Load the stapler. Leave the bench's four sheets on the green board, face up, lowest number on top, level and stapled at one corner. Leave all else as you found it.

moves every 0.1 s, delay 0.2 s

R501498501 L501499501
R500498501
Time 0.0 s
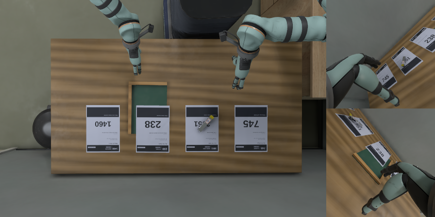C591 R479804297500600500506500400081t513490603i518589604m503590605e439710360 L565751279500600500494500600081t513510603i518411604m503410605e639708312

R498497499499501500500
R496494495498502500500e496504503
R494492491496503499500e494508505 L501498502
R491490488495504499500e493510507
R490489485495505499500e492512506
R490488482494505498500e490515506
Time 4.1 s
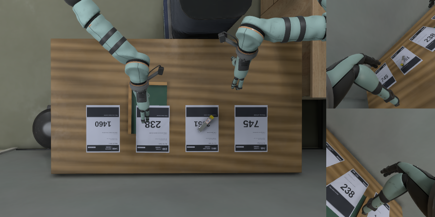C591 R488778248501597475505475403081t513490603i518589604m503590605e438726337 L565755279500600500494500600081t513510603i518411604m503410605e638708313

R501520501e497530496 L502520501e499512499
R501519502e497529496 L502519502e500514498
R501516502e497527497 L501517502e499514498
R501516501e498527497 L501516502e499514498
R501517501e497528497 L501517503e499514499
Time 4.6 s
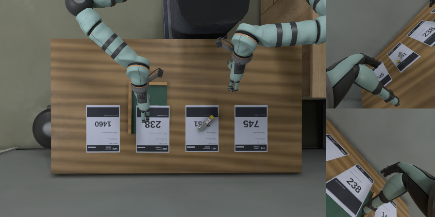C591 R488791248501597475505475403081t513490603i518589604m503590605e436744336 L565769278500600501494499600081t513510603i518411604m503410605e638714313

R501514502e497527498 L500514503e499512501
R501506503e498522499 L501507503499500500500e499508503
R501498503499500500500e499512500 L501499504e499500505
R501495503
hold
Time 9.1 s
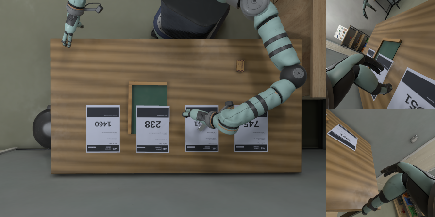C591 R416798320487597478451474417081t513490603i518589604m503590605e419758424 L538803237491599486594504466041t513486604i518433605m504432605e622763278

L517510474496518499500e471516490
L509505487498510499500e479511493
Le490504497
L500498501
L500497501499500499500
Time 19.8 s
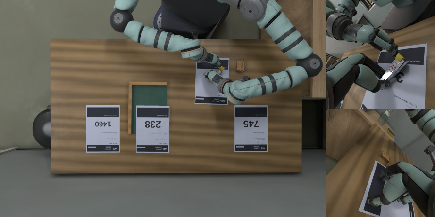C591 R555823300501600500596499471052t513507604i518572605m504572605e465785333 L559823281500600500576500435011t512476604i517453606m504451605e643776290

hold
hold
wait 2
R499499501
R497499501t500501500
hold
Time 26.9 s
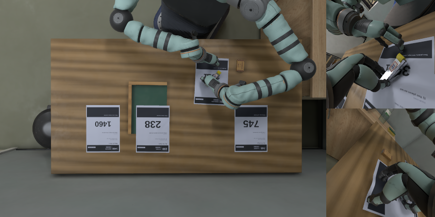C591 R554825300500600500596500471045t512509605i518565605m503569605e464786334 L555823276500600500576500435011t513475604i518453606m503450606e638779286

Rt501507499i500496500m500493500
Rt500498501i500500501m500495501
Rt499496502
Rt499495501i500502501m500497501
Rt499495501m500497501
Ri500501501
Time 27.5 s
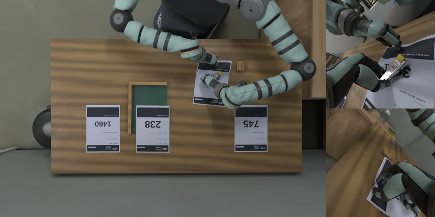C591 R554825300501600500596499471016t513527603i518553604m503559604e464787334 L556823276500600500576500435011t512475604i518453606m503450606e638779286

Rt500496501i500501501
Ri500502501
Rt500497501
R499503501t500497501 L499499499
L498499494
L497499488
L496499482t504475490i498522488m501508496
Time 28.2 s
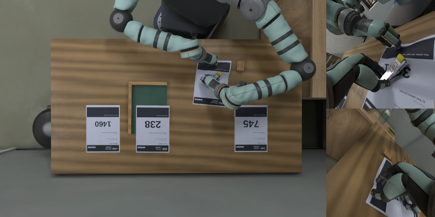C591 R554825300501600500596499470020t513523603i518554605m503557605e464787334 L555823275500600500576500435011t512475604i518453606m503450606e638779286

L496499478
L495499476
L495499473
L494499473t501472488i498521491m500509496
L494499475
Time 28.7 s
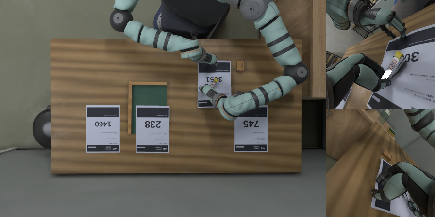C591 R554825300501600499595499470020t513523604i517554605m503557605e464787334 L553823264500600500576500435011t515475605i518452606m504452605e633782283

L495498476
L495499476
L494499476
Rt500485501i500517501m500515501 L494499475
L495499475
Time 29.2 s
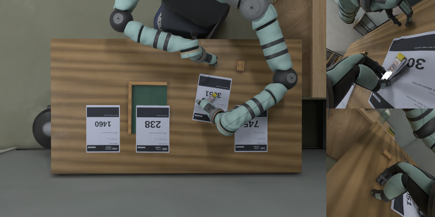C591 R554825300501600500595499470020t513523604i517554605m503556605e464787334 L550823250500600500576501435011t514476605i520453606m504452605e624785278

L495499477
L495499478
L496499482
L498499491
hold
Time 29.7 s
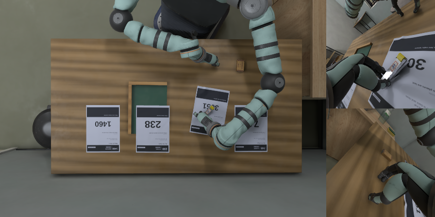C591 R554825300501600500596499470043t513512604i517568606m503568605e464787334 L547823237500600500576501435011t514476605i520453606m504452605e612786274

hold
hold
R500501501m500503500
R500499501t500494500i500505500m500506500 Lt505463481i496526485m500512494
R500497501t500487501i500512501m500513501 Lt506461479i496528484m500513494
R500495501t500482499i500515500m500517500e500503501 L500499503
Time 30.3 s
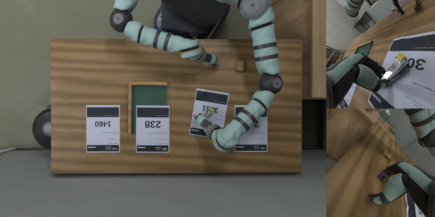C591 R554825300501600500596499470047t513510604i517570606m503570605e464787334 L547823235500600500576500435011t514475605i520453606m504452605e610785273

R499493502t500485499i500514498m500515500 L500499512
R499493502t500491498m500509499 L500499522
R500493502 L501499529
R501493502 L502499531e519498506
R502493501500499500500 L501500531
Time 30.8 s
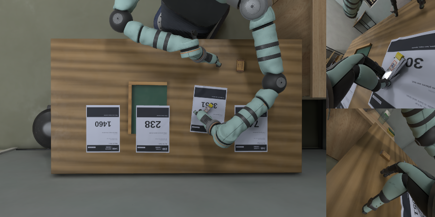C591 R554823300501600500596499470081t513490604i518588605m503589605e464786334 L547823241500600499576500435010t515475605i518453606m505453604e614785274

R502493501 L500500531
R503494500500498500500 L501499530
R504494500500498500500 L501500530
R504494501500498500500 L501500530
R504494501500497500500 L501499530
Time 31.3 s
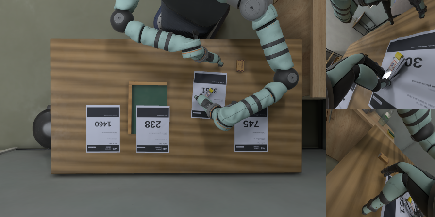C591 R556820300500600500596500473081t513490603i518589604m503590605e466784333 L548823257500600499576499435010t515475605i518453606m505453604e624784278

R504495500500497500500 L501500531
R504495500499498500500 L501500530
R504495501499498500500 L501499528
R503496501 L501500525
L500500515
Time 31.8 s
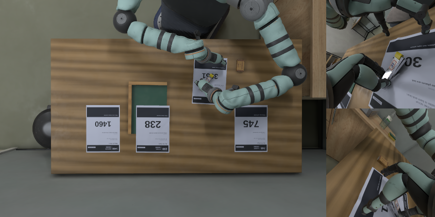C591 R558818300500600500597500477081t513489603i518589604m503590605e468783332 L548823273500600499576500435010t515476605i518453606m505453604e631782282

L500500506
hold
hold
L500498501
hold
R500498501
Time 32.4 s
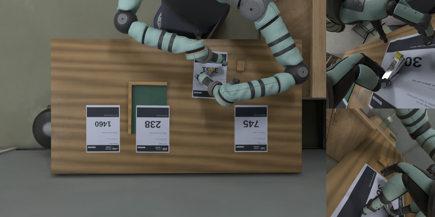C591 R559817300500600499598500478081t513489603i518589604m503590605e469782332 L549823278500600500576500435010t515476605i518453606m505453604e634782283

hold
Lt503465483i498524487m499509495
Lt501484495i499511496m499504498
Lt500501500i500499500m500499500
Lt500501500
Lt500501500i500499500m501498500
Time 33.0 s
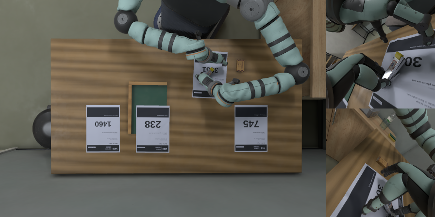C591 R559817300500600499598500478081t513489603i518589604m503590605e469782332 L549822278500600500576500435010t515476605i518453606m505453604e634782283

Lt500501500i500498500m501498500
Lt500503499i500496499m501495500
Lt499507499i500488498m499490500
Lt498504500i500490499
Lt498500500i500494500m498494501
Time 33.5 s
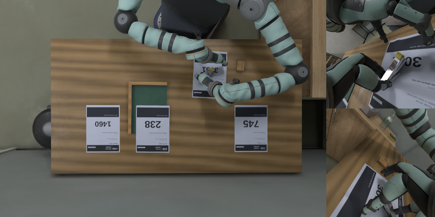C591 R559817300500600499598500478081t513489603i518589604m503590605e469782332 L549822278500600500576500435017t515479605i518450606m506450605e634782283

hold
hold
R499499501500499500500 Lm499500500
R497503501500495499500
R494509501500491499500
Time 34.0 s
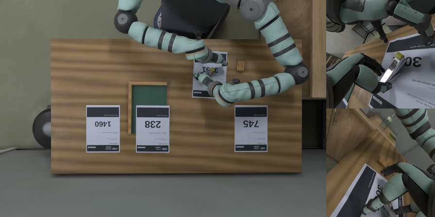C591 R559817300500600499598500478081t513489603i518589604m503590605e469782332 L549822278500600500576500435028t513481604i518441606m504441606e634782283

R493512502500490500500 L499500501
R494512502500492501500 L499502501
R497510501500496500500 L500502501
R499508501
R500507501
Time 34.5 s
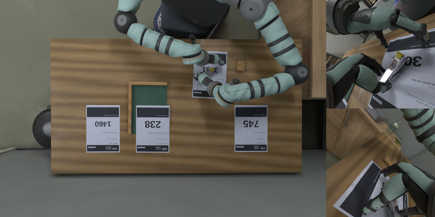C591 R556822299501600500600499491081t513489603i518589604m503590605e469788333 L549823278500600500576500435028t513481604i518441606m503441605e634782283

R500505502
R500502502
R500502501
Rt501500500
hold
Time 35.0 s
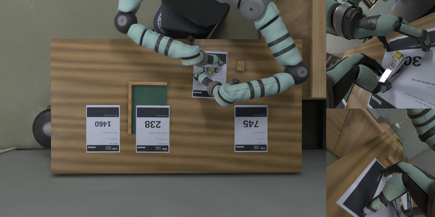C591 R556825299502600500600498492081t512489603i518589604m503590605e469790333 L549824278500600500576500435028t513481604i518441606m503441605e634782283

Rm501500501 Lt499499500i500502500m500502500
L500499500500498500500t499495500i500506500m500505500
L501499499500497500500m500505500
L501499500500497500500t500496500i500506500m500505500
Rt501501500 Lt500496500i500506500m500505500
L500498501t500496500i500506500m500505500
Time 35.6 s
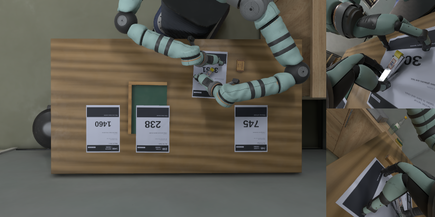C591 R556825299502600500600498492081t513489603i518589604m503589605e469790333 L549824277500600500578500437019t512477604i518446606m503445605e634782283

Rm500501501 Lt500501500i500501500m500506500
Lt501494498i500505498m500502499
Lt501486496i499510496m500503498
Rt501501500 Lt502478493i499514495m500505497
Rt501502500 Lt502479493m500506497
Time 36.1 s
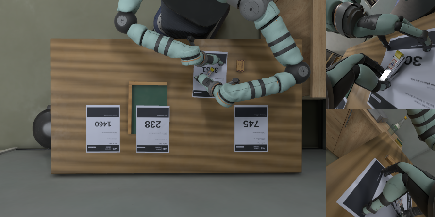C591 R556825299502600499600498492081t513489603i518589604m503590605e468790333 L549824278500600500579500438015t513477605i518449606m503450606e634782284

Lt502479493i500514495
Rt501502500 Lm501507497
Rt500503500
Rt500503501 Li498514494
Rt500503501m500499500
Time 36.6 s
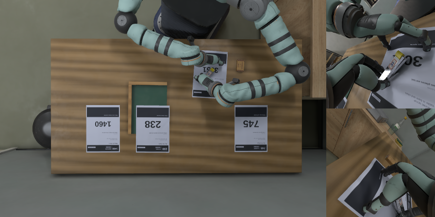C591 R556825299502600499600498492081t514491603i518589604m503590605e468791333 L549824278500600500579500438013t513475604i519450606m503449605e634782284

hold
Lt502478492i499515494
Rt500502500
hold
hold
hold
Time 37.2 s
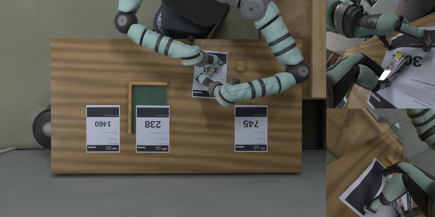C591 R556826299502600500600498492081t513492603i518589604m503590605e469790333 L549824278500600500579500438013t512475604i517450605m504450605e634782284

hold
hold
L500499501
Rm501498501
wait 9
Rm500497502
hold
Rt499501500
hold
hold
hold
Rm500498500
hold
hold
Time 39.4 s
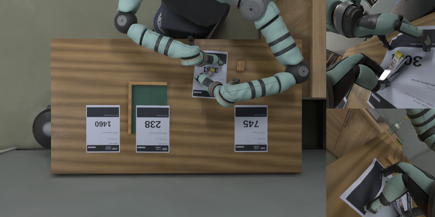C591 R556825299502600499600497492081t513494603i518589604m503590606e468791333 L549824278500600500579500438013t512475604i517450605m504450605e634782284

Rt500501500
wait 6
Rt501500500
Rm501497501
hold
L499498500
L497498497
L495498494
L494498492
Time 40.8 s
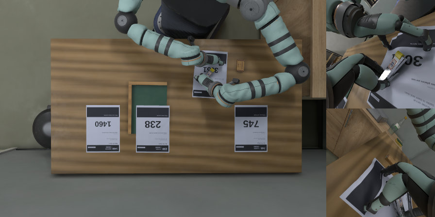C591 R556826299502600499600498492081t513493603i518589604m504590605e469790333 L549824277500600500579500438013t512475604i517450605m504450605e634782284

L493499491
L492499490
L491498488
L490498487
Rt500499501 L490498487
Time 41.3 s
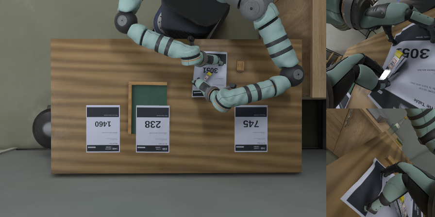C591 R556825299502600499600498492081t513493603i517589604m502587605e468790333 L545824272500600500578500438013t514475604i517450606m504450605e630784281

R500502502501499502500t499497501m503502501 L491499488
Rt499496500 L491498489
Rt499496499m503503501 L492498489
Rm503504501 L491499488
Rm503504500 L490499488
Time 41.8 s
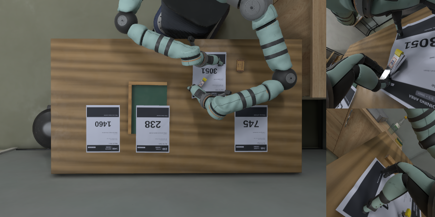C591 R556825299502600500600498492081t513491604i517589604m502586606e469790333 L541824265500600500578500438013t515475605i517450606m504450605e624786278

L491498488
Rm502503500 L492499489
L492498490
L492498489
Rm501502500 L491499489
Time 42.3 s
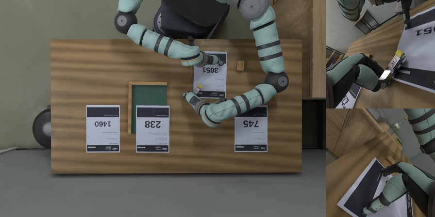C591 R556825299502600500600498492081t513489603i517589604m504590605e469790333 L535824258500600500578500438013t515475604i516450606m504450605e616787275

L492499489
R500502502t501500500 L492498489
Rm500501500 L491498489
L492499489
L492499490
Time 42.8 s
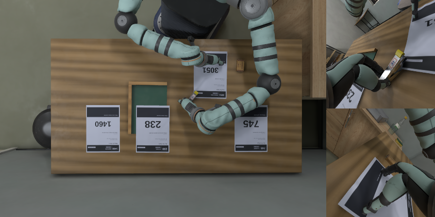C591 R556825299502600500600498492081t512490603i517589604m504590605e469790333 L531824251500600500578500438013t514475604i516450605m504450605e609788273

Rt501500499 L493498492
L496498496
Rt501501499
Rt500500501m500500501
Rm500499501
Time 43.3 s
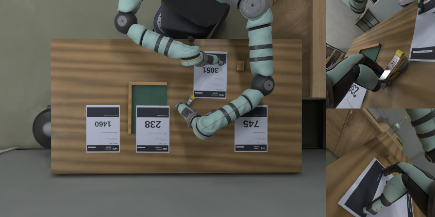C591 R556826299502600500600498493081t513490602i517589604m504591605e469790333 L528824247500600500578500438013t514475604i516450606m504450605e603788272

hold
Rt499500500
hold
hold
Rt500509501i500496501m500495500 L497496499
R499500501t500514501i500490501m500489500 L495493496
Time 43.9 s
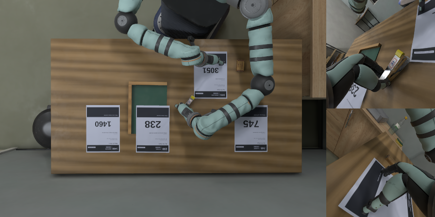C591 R556825299502600500600498493081t513490603i517589604m504590605e469790333 L528824247500600500579500438013t514475604i516450606m504450605e603788272

R499490501t500515501i500488501m500487500 L496489496
R499479501t500508501i500488500m500487501 L498483497
R497473496500502500500t500505500i500496500m500495500 L501475497500498500500
R493475490500504500500i500496500m500495500 L504471494500494500500t502480493m500507497
R489483482500507500500t500509500i500496500m500498500 L511478489500488500500
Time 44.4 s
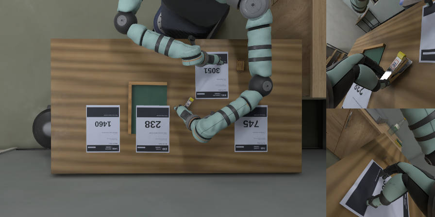C591 R556820299501600500600499492060t513503605i517575605m504577605e469787333 L526818244500600500579500438011t513474604i516451605m504450605e600785271

R486491475500509500500t501524497i500486499m500493499 L518488484500483499500
R484495472500509501500t500504500i500498500m500498500 L520494482500480500500
R484495472499509501500t500493500i500504500 L521496482500480500500
R484495472499510500500 L521496483499480500500
R484495472499510500500 L520495484499480500500
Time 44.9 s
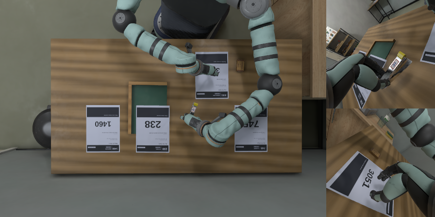C591 R549814286500600501598500478040t513517604i517567605m504572605e468781332 L534811236500600500593500463011t514474604i516451605m504450605e607780272

R484495473500510500500 L520495484500481500500
R484496473500510500500 L521496483500481500500
R484496472499510500500 L521495482500480500500
R484495472499509500500 L521495483500480499500
R484495473499509501500 L520496484499481499500t503479493e510492504
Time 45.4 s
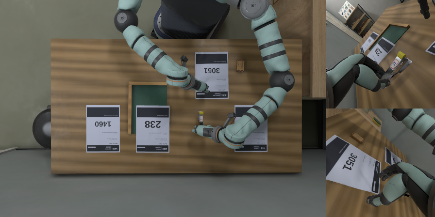C591 R540812270501600501592500460054t513506604i517573605m504572605e470779331 L546809225500600500600500500011t514474604i516451605m504450605e618778275

R484495473499510501500 L518496485499482500500
R485495475499509500500 L514495488500486500500
R488496479499507500500 L510497492500490500500
R493497489499504500500 L505497497
hold
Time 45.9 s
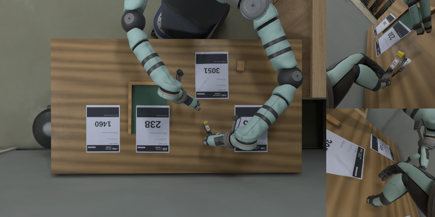C591 R532810254500600501584500445054t513506604i517573605m504572605e477776330 L556808217500600501595500531011t515474605i516451605m504451605e624774278

hold
hold
hold
R500499502
B499499503
B496495513
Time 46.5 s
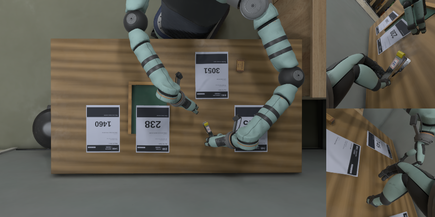C591 R531810252500600500582500443054t513506604i517573605m504572605e479775329 L557807216500600500594500534011t515474605i516451605m504451605e625774278

B493491528
B489486542
B486481553
B483478562
R498498503500501500500 B482476568
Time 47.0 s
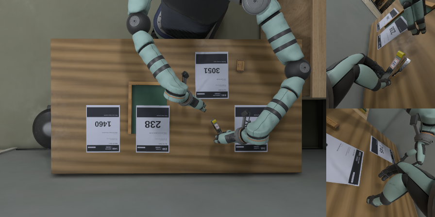C591 R541810255500600500587500450054t513506604i517573605m504572605e483775328 L569808221500600500591500541011t515474605i516451605m504451605e633774288

Lt500479492 B481475571
B482475572
B483476569
B484479562
B486482553
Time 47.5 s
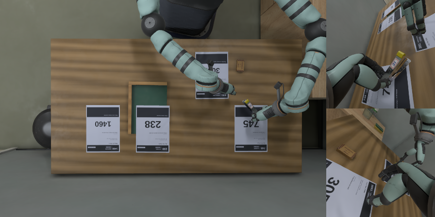C591 R571810271500600500596500473054t513506604i517573605m504572605e496775326 L607807246500600500578500563011t515474605i516451605m504451605e651774326

B489486542
B492490528
B496495513
hold
hold
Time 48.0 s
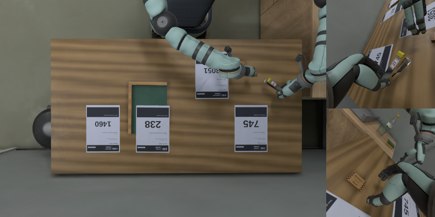C591 R589810286500600500600500491054t513506604i517573605m504572605e506775327 L629807268500600500565500576011t515474605i516451605m504451605e658774355

hold
hold
hold
hold
hold
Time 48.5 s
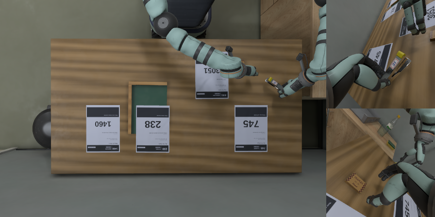C591 R590810286500600500600500492054t513506604i517573605m504572605e506775327 L630808268500600500565500576011t515474605i516451605m504451605e658774356

hold
hold
R500507512
R502516522500499500500
R502521522
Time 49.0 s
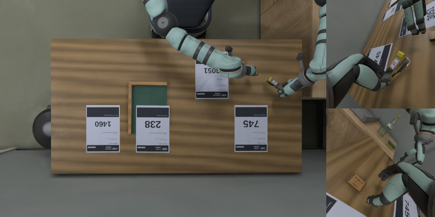C591 R590810286500600500600500492054t513506604i517573605m504572605e506775327 L630808268500600500565500576011t515474605i516451605m504451605e658774356

R502522518500499500500
R501521511
R499519504
R499510502
R499502502
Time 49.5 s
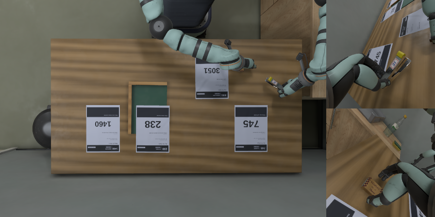C591 R591822295500600500600500493054t513506604i517573605m504572605e502783326 L630807268500600500565500576011t515474605i516451605m504451605e658774356

hold
hold
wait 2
Rt500506500i500495500m500495500
hold
R499498501t500506500m500495500
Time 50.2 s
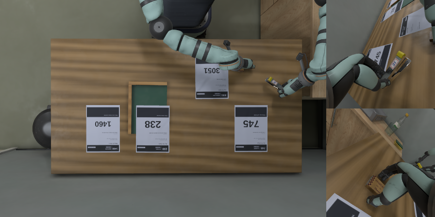C591 R591825296500600500600500493054t513506604i517573605m504572605e502784327 L630808268500600500565500576011t515474605i516451605m504451605e658774356

Rt500505500i500495500m500495500
Rt500504500i500495500m500495500
R498498501t500504500i500495500m500495500
Rt500504500i500495500m500495500
Ri500495500m500495500
